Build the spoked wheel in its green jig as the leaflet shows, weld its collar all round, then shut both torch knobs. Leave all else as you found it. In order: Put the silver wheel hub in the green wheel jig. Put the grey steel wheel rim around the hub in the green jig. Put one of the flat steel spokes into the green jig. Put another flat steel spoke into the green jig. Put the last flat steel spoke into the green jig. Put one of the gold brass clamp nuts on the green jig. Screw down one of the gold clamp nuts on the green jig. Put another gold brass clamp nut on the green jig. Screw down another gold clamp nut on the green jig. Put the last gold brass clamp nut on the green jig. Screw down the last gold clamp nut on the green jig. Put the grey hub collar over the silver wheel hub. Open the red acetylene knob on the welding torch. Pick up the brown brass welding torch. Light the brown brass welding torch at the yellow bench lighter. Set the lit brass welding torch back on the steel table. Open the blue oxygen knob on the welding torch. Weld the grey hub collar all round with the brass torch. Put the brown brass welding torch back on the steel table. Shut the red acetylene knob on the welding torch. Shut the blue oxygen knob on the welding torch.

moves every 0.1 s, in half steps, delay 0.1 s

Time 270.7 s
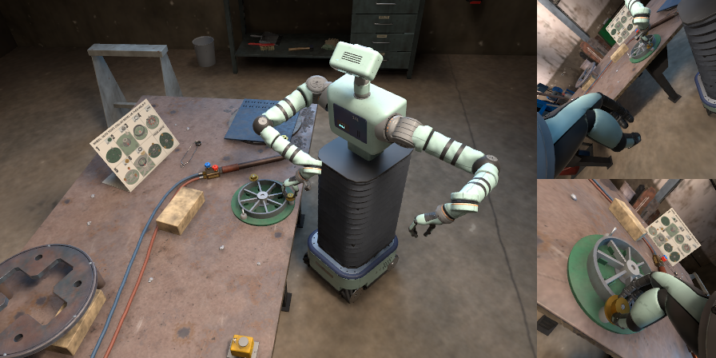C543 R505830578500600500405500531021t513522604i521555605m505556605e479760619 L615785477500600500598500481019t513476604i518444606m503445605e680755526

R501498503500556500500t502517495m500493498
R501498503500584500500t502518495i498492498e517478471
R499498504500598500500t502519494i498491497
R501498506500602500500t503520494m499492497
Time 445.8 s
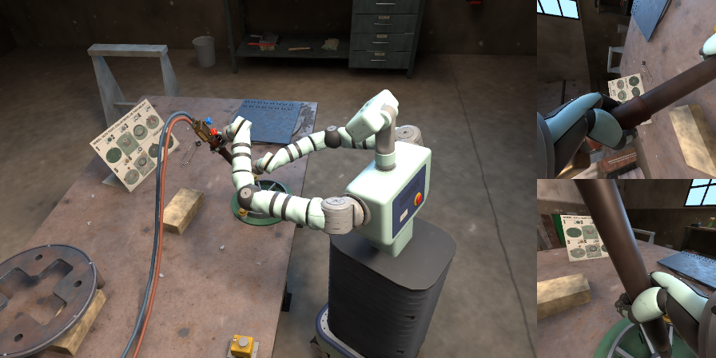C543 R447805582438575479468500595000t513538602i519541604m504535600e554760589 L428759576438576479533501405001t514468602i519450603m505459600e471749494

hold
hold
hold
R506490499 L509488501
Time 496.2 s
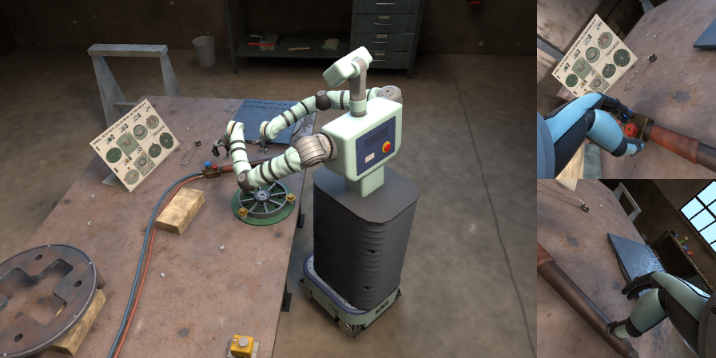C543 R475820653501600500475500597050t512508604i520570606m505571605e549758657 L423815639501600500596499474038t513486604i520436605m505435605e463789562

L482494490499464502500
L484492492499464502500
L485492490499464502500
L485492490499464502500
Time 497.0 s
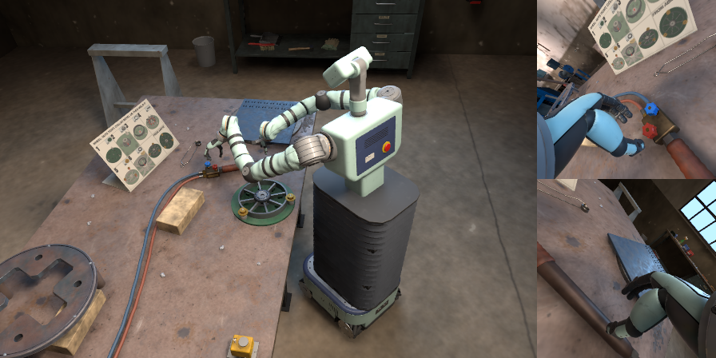C543 R475820653501600500475500597050t512508604i520570606m505571605e549758657 L415814635501600500596499529038t513486604i520435605m505435605e467788576

L488502492
L493500496502498501500
hold
hold
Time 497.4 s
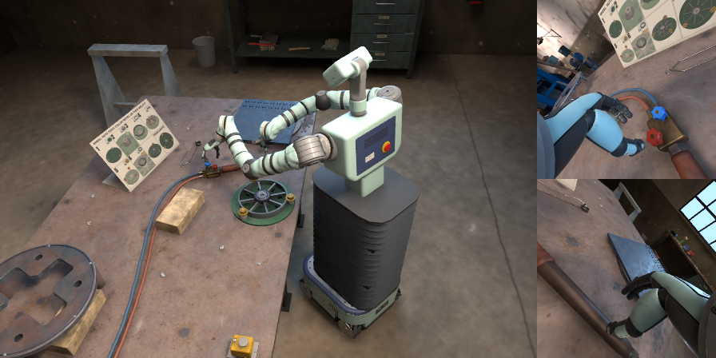C543 R475820653501600500475500597050t512508604i520570606m505571605e549758657 L412815633501600500593499538038t513486604i520435605m505435605e467788577

hold
L507514504499502502500
L508530510499504502500
L506536509500504500500
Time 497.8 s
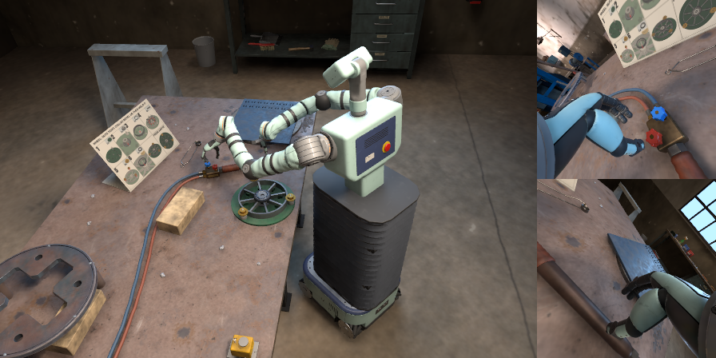C543 R475820653501600500475500597050t512508604i520570606m505571605e549758657 L412818634500600500593500537038t513486604i520435605m505435605e468788577

L503536502500504500500
L504532498e497500493
L504528498
L503522499
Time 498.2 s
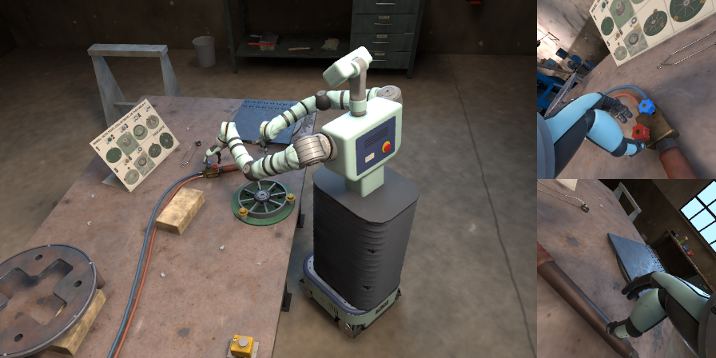C543 R475820653501600500475500597050t512508604i520570606m505571605e549758657 L412826635500600499594500535038t513486604i520435605m505435605e468789575

L503516499t500497500i500503500m500503500
L504506501500498500500t500492500i500508500m500508500
L504498501500496500500t500488500i500512500m500512500
Lt500489500i500511500m500511500
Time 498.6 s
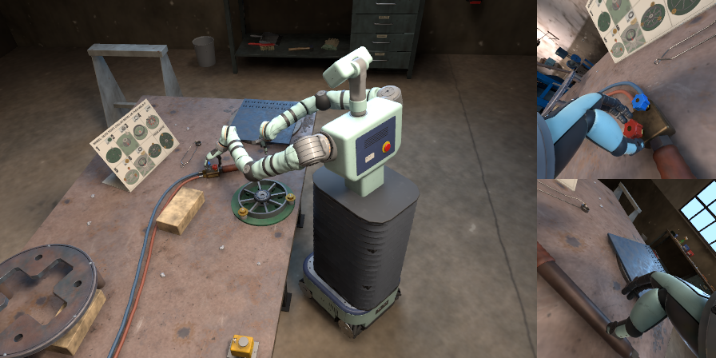C543 R475820653501600500475500597050t512508604i520570606m505571605e549758657 L412830635500600499593500536026t513481604i520442605m505442605e468789576

L504496498500504500500t500496500i500506500m500505500
L502496497500508500500t500499500i500501500m500500499
L501496498500512500500t501488496i499506497m500505497
L501496498502534501500t502475491i498511496m499511495
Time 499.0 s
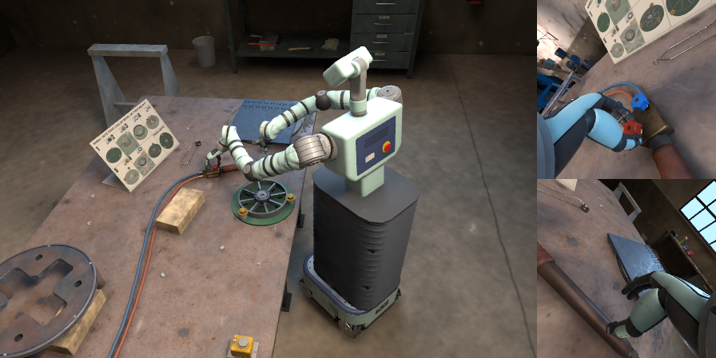C543 R475820653501600500475500597050t512508604i520570606m505571605e549758657 L412830635500600499595500532021t513480605i520447606m505446605e468789574

L501496498502556501500t503467486i498515494m499514494
L501496498500568500500
L501496498500574500500t502468486i498516494m500514494e472480435
L502496497500576500500i497515494
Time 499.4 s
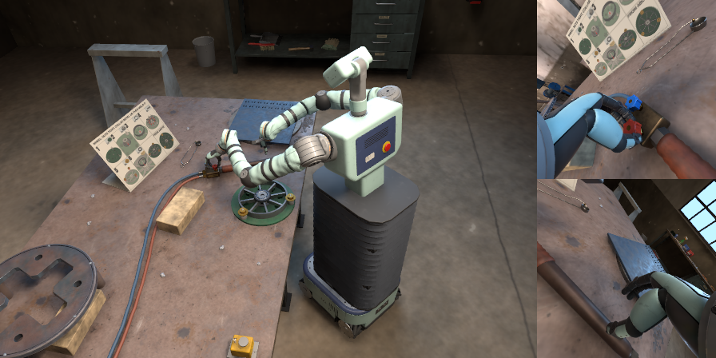C543 R475820653501600500475500597050t512508604i520570606m505571605e549758657 L413830635500600500599500490017t514477604i521448605m505448604e463788561

L501496498500576500500
L501496498501576498500t501471488i496514495m498514494
L501496498501576498500t501472489i496513495m498513494
L501496498500576500500t501474490i497513496m499512495
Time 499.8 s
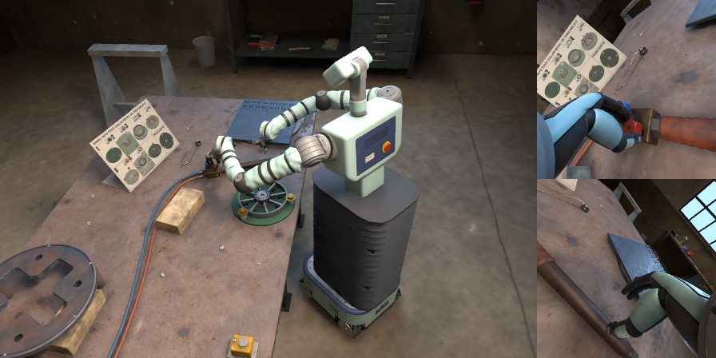C543 R475820653501600500475500597050t512508604i520570606m505571605e549758657 L413830635500600500577500436017t514477604i521448605m505448605e459783551

L501496498500576500500t501475491i497513496
L501496498501576498500t500477491m501510495
L501496498501576498500t500478492i498512496
L501496498500574500500t499479492
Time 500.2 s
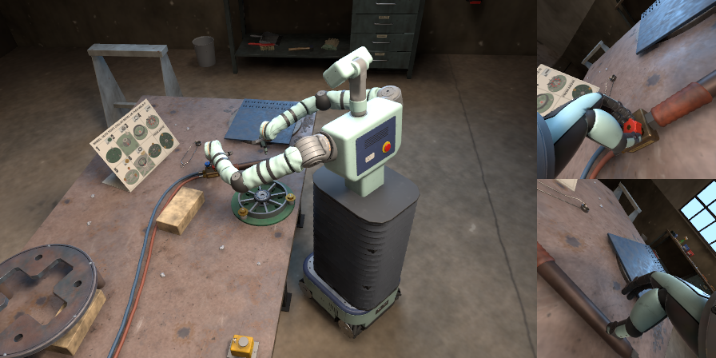C543 R475820653501600500475500597050t512508604i520570606m505571605e549758657 L413830635500600500530500405017t514477604i520447606m505447605e457779552

L501496498500574500500t498480493i498512496m499510496
L503496499500576500500
L506496499500572500500t494478492i498513495
L506496499500544500500t492477492i498515495
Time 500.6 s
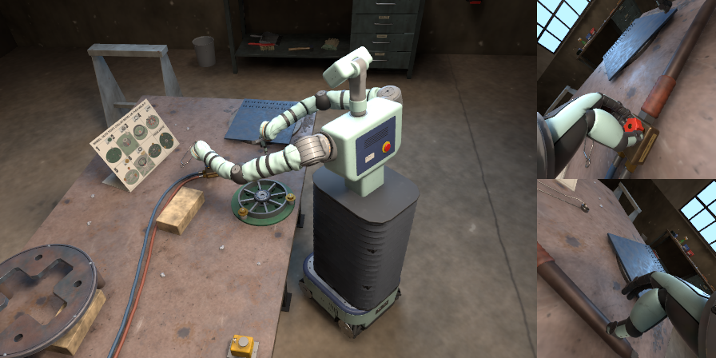C543 R475820653501600500475500597050t512508604i520570606m505571605e549758657 L412830636500600501474501404016t520476604i520446606m504450604e457776568

L507496497499516502500
Lt489478491i498515494m501509495
hold
Lt495484495i498512496m501507497
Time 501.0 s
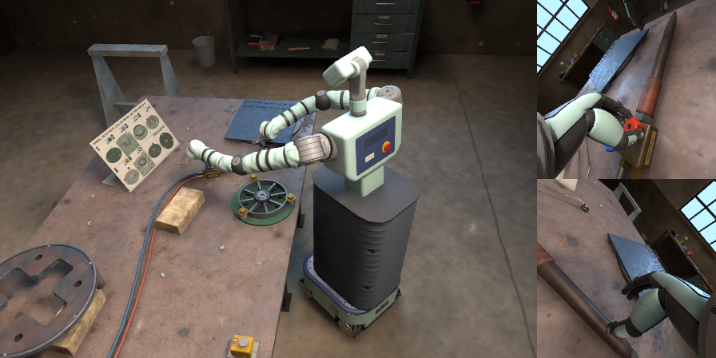C543 R475820653501600500475500597050t512508604i520570606m505571605e549757657 L412830636500600501462501408015t520476604i520446606m504449604e457775570

Lt496494499i499504499m500502499
L506494499t499500500i499499500m499500500
Lt499501500i500498500m499498500
Lt499502500i500498500m500497500
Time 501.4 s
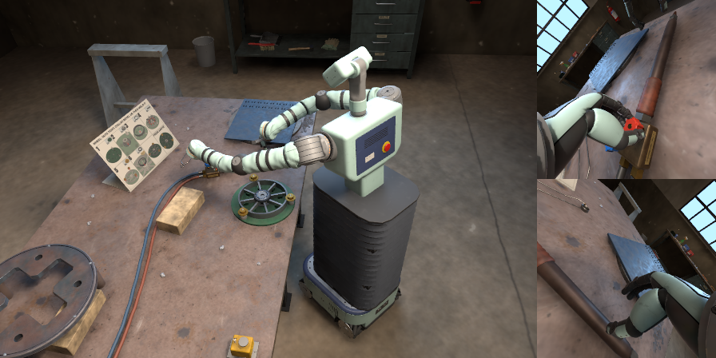C543 R475820653501600500475500597050t512508604i520570606m505571605e549758657 L412830636500600500461500408018t521477604i520444606m504449604e457774570

L504484498t499502500i500498500m500497500
L506472499t498506500i500494500m500493501
L506464499t496509500i500492499m501488500
L504460498500498500500t494507500m501490500
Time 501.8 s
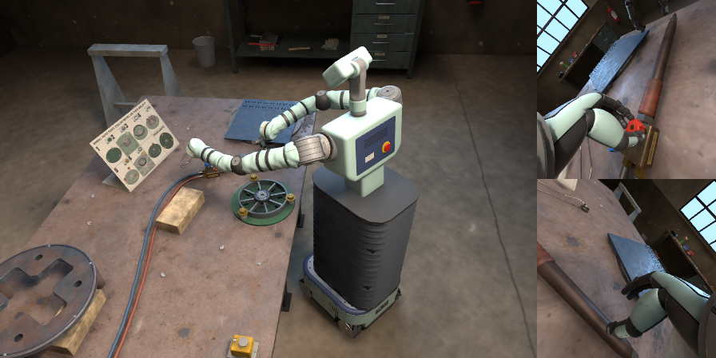C543 R475820653501600500475500597050t512508604i520570606m505571605e549757657 L412826636500600500461500408026t520480604i520440606m503443605e456773568

L501470498501484498500m502494500
L499484502501470498500t496501500i500499500
L498492503500464500500
L498492503500462500500t498500500
